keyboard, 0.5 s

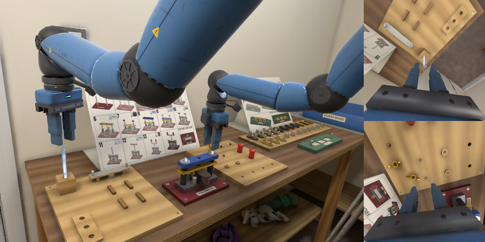R 130 325 806, -1 100 0, 53 0 -85, 36. L -278 239 562, 0 100 0, -38 0 -93, 28. Base. Camera 1204, 2 30 96, 100 -7 0

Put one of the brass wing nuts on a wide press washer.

R> d4 f15 w30 q38
